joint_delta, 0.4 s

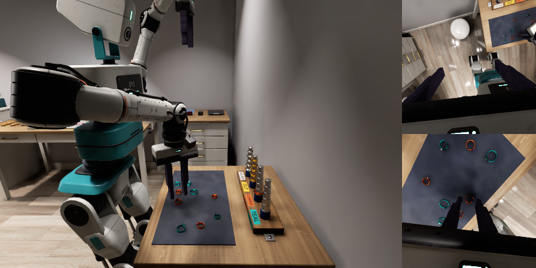R joints 103 55 -114 125 88 -75 125, 363 -220 40, 0 0 -100, -83 -56 0, 33. L joints 168 20 -130 70 155 -115 38, 340 180 514, 0 0 -100, 0 -100 0, 128. Torso joints 362. Base. Camera 511 -769 420, -12 94 -31, 99 12 -2

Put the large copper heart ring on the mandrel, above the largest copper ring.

R471494489490470520502500 L500500500500500500500500 B500500500
